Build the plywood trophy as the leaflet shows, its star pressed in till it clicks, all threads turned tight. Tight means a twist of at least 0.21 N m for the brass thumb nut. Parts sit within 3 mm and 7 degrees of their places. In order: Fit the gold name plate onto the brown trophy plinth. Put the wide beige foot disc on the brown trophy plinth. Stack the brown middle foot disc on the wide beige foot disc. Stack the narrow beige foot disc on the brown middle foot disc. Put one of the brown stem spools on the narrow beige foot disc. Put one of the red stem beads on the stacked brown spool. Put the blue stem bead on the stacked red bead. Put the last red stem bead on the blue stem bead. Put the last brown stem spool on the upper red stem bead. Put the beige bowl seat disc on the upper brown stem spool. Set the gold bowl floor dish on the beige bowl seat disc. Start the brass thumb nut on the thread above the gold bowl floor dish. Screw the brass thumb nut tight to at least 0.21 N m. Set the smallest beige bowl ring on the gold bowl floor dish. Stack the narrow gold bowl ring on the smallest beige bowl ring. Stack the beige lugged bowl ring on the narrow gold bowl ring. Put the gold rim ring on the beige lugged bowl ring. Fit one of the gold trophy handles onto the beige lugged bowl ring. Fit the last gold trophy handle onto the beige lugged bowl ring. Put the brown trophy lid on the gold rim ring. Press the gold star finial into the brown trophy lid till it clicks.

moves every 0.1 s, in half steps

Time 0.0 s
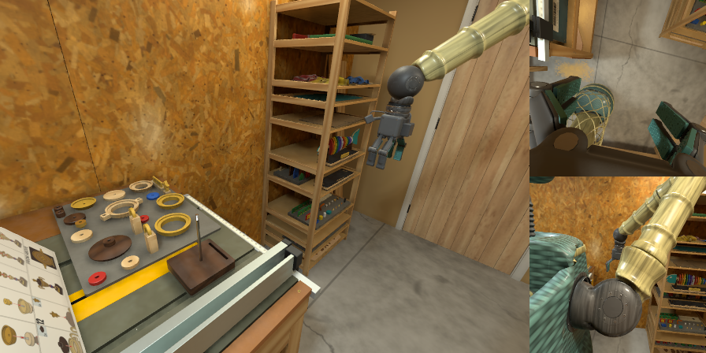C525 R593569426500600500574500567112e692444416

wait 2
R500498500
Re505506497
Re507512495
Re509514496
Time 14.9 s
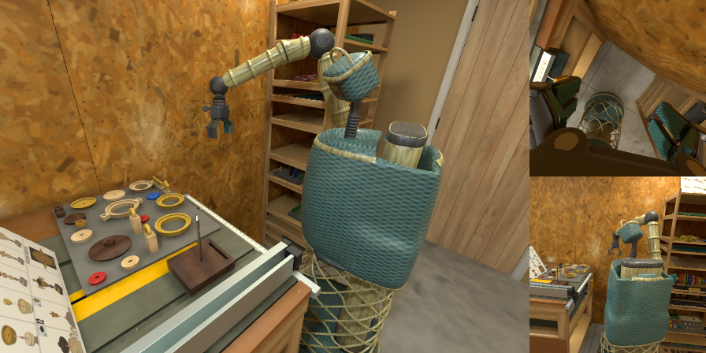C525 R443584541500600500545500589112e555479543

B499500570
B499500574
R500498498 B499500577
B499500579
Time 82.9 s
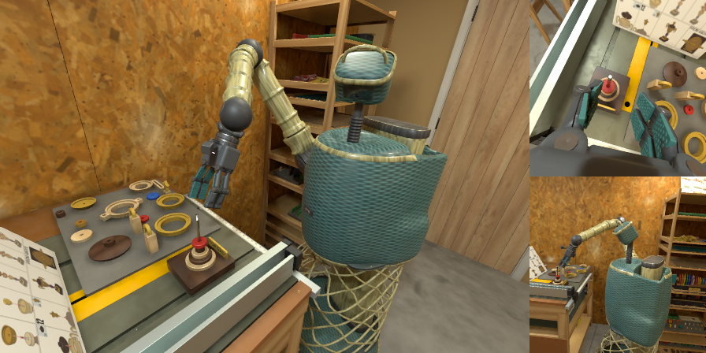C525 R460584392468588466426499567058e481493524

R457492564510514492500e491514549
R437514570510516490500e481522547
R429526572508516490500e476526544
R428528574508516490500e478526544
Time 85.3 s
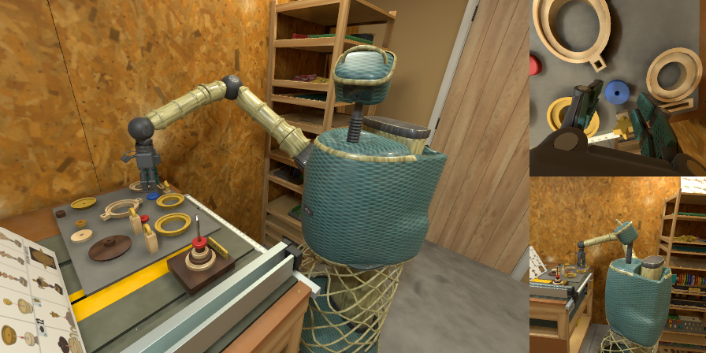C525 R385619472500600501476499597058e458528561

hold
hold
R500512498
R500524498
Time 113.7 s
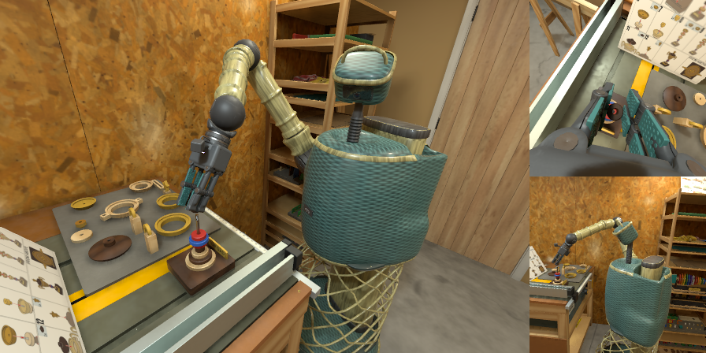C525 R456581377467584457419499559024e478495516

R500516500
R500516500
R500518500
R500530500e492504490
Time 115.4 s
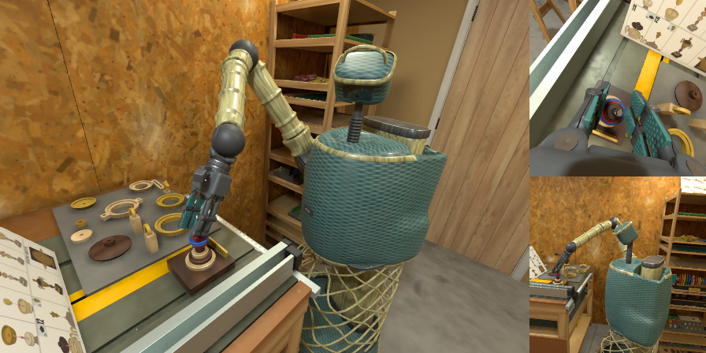C525 R456597377467584458419498559036e477496509

R510476512500502500500
R517456526500506500500e517488536
R522440540500508500534
R514434548498514500500
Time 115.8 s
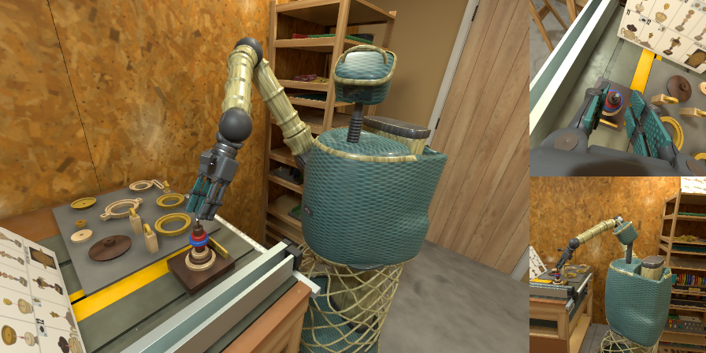C525 R459587383465584459422498563040e481493517

R501440549498520502500
R473468537500522502500e526486528
R443498524500522502500
R415522514498524500500
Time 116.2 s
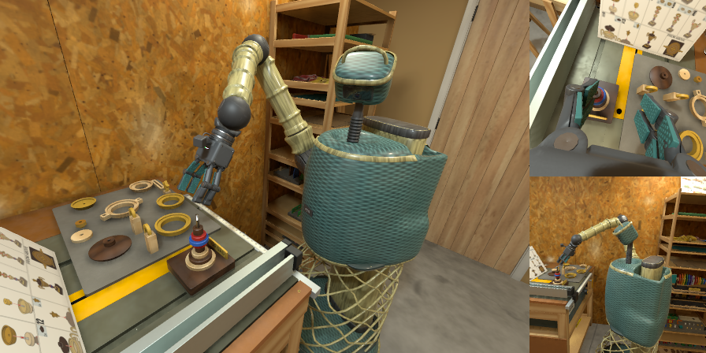C525 R451582391458583464434499575070e487489523

R403528513498528502500e491502475
R400528515499530504500e488504469
R398530514499530504500e490504463
R397532514497530503500e488506461
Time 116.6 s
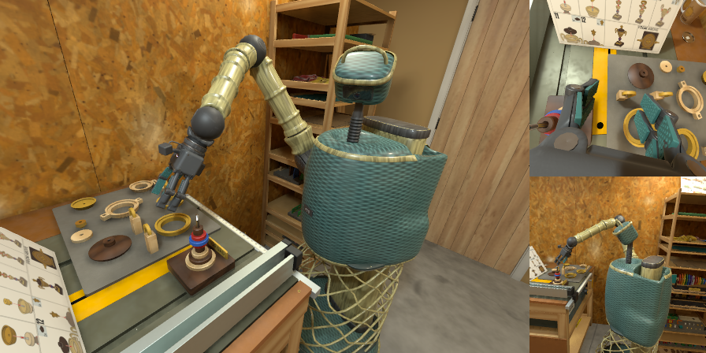C525 R429589394450582473452499588070e484491517

R398530514497530503500e485508458
R398530514499530506500e482512453
R398530514499530506500e480516451
R401530513499530504500e478518450
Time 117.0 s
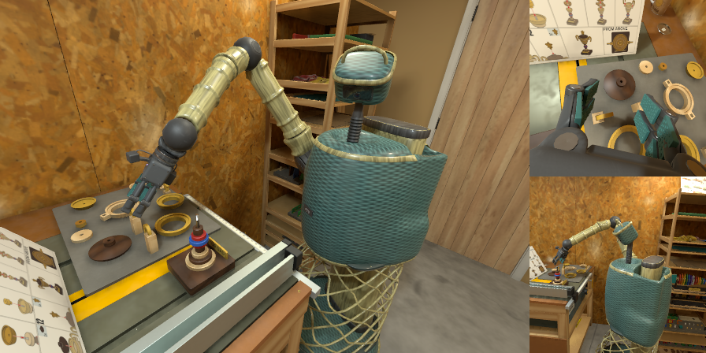C525 R407595397443581484472500596070e479494508

R400530515499530504500e474522449
R398532514499530504500e470526448
R398532514501528506500e468532448
R398530514501530506500e467536448
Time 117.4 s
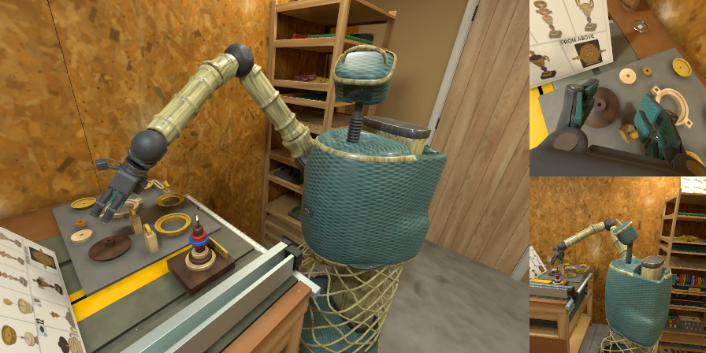C525 R388601401439579495491499600070e473500498

R398530514499530504500e465540447
R398530514499528504500e463544447
R400532515501528506500e462550451
R413536512501522504500
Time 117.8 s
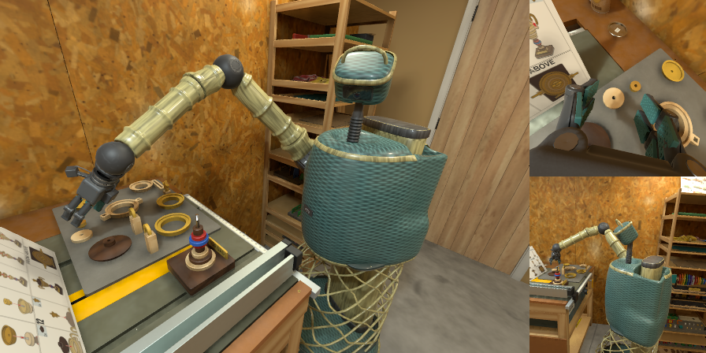C525 R363609405438578510516499599070e464510487

R428540509501514504500
R456536505499506504500
R481528502500502502500
R496514499
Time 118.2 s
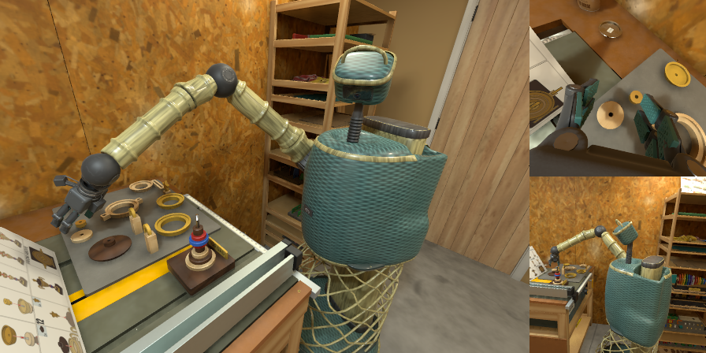C525 R355616406437577513520499598070e459517482

hold
hold
hold
R500512500
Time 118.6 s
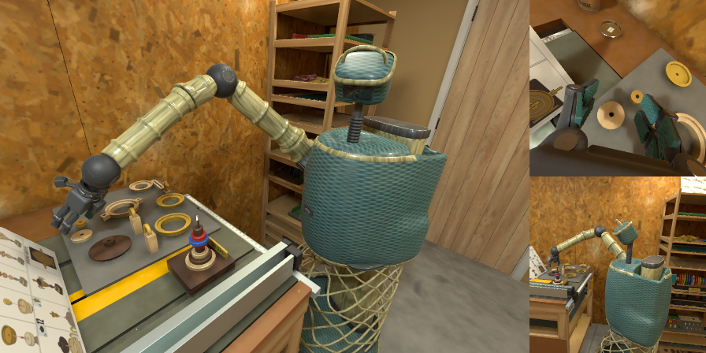C525 R355616406437577513520499598070e459517482

R500526500e490512498
R500538498e489516495
R500540500e490514490
R502532500e492512490
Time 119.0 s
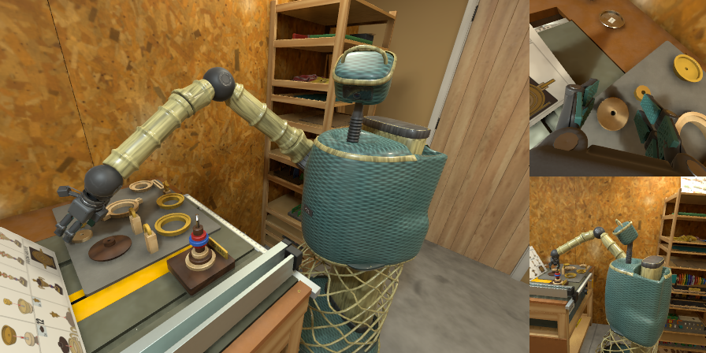C525 R355624406437577513520499598070e457520480

R500520498
R500508500
hold
hold
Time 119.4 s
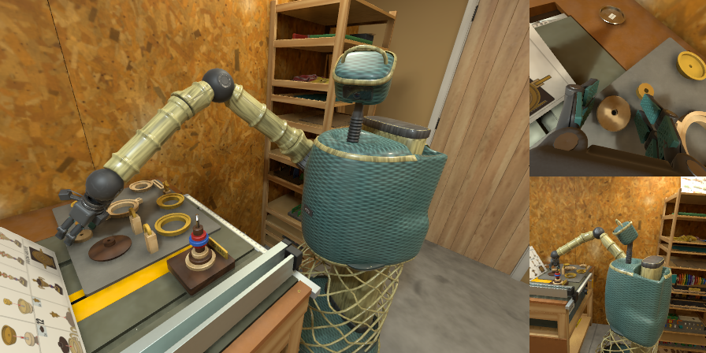C525 R355626406437577513520499598070e456521480

R502498500500500500460
R500500500500500500460
R500500500500500500460
R500500498500500500490
R500500498500500500490
R500500500500500500490
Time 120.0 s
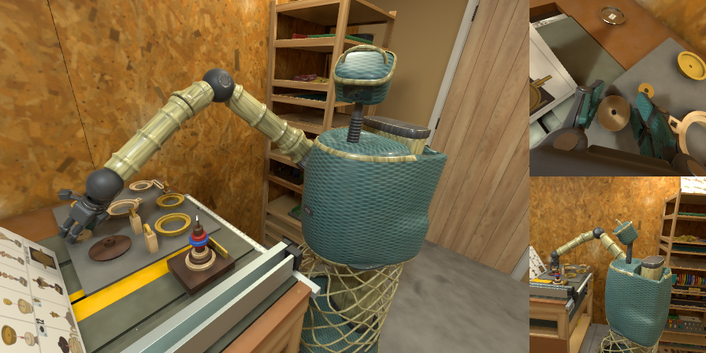C525 R355626405437577513520499598054e456521479

hold
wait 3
R500488500
R504472499
R522450493500498500500
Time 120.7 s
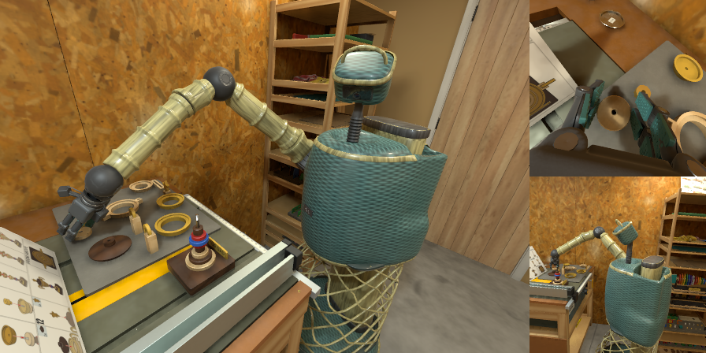C525 R356622405437577513520499598054e457520480

R544438487500494500500e528458521
R565434482500488500500e537450527
R579438478500484500500e545446528
R587444476500484500500e547446527
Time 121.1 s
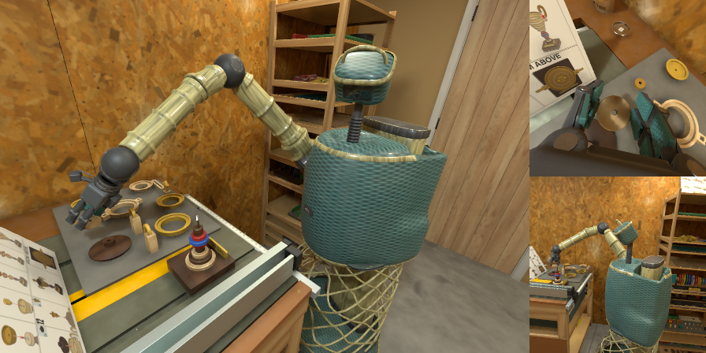C525 R368610402436576508512500599054e466509485

R592448475500482498500e545450526
R594454474500482498500e545454526
R594458474500482498500e543458526
R596460472500482498500e544462524
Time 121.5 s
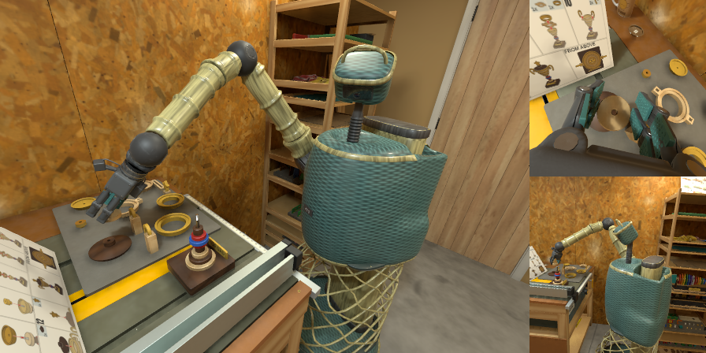C525 R391598396436576498497500600054e476498490

R598460473500482498500e544464524
R596462472500482500500e542466524
R596464472498480500500
R598466473498480498500
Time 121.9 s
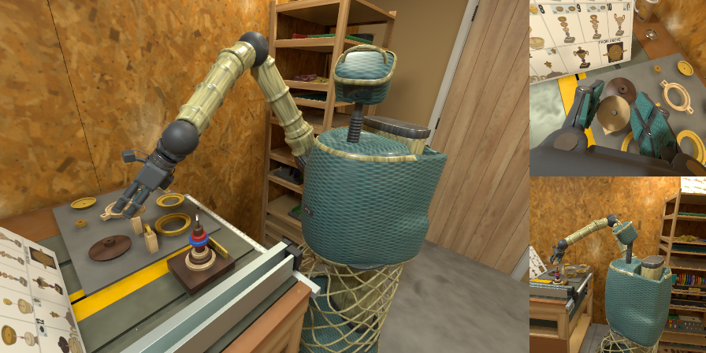C525 R412590390436576488482500598054e486490495

R598464473500482498500e536476520
R598464473500482498500e535478520
R599466471500482498500e535480520
R601470471500480498500e531482517
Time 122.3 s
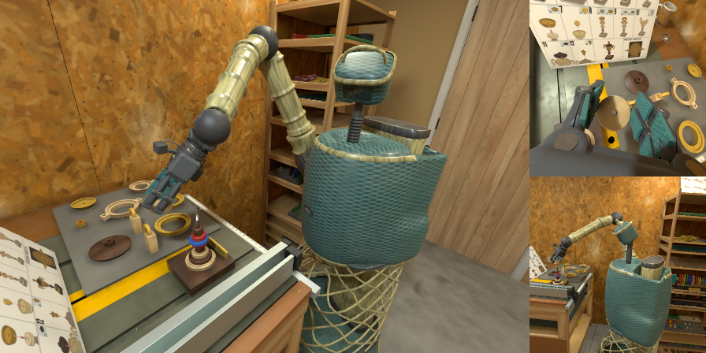C525 R434582384439577480469500595054e494485499

R599470471500482500500e532482513
R592476473500486500500e531484507
R583484477500490498500e527488500
R557496482500494498500e509496498
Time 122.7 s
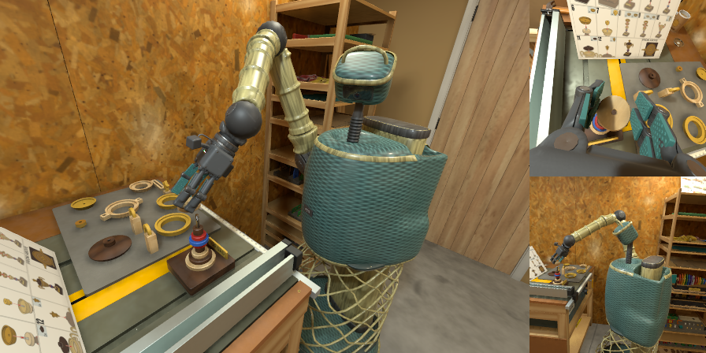C525 R451578379441577475461500592054e502481501

R533504489e492504498
R511508496e490504500
R502502498e494502501
hold
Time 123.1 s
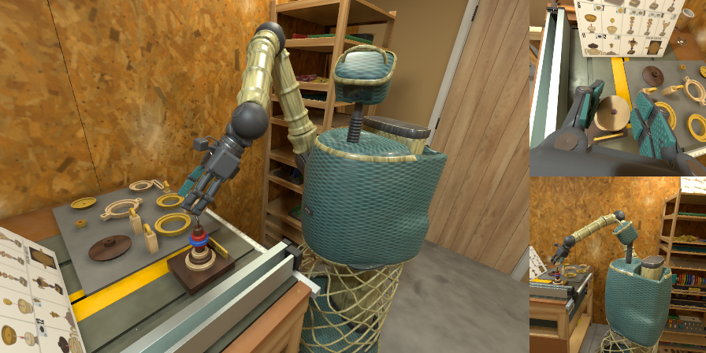C525 R455578378441577474460500592054e501482500

hold
R500508500
R502516500
R502520498
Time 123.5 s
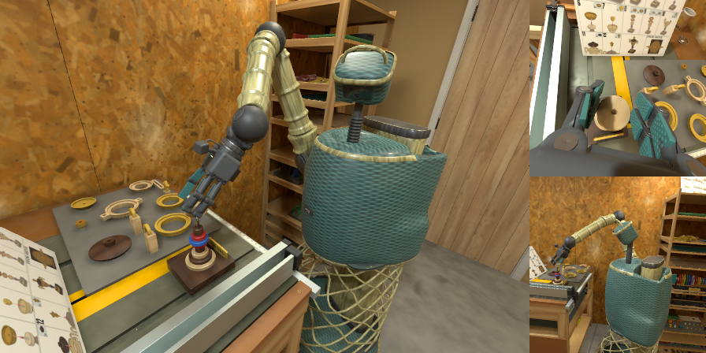C525 R455581378441577474460500592054e501482499

R502518498
R502518500
R500520500
R500532500e495504487
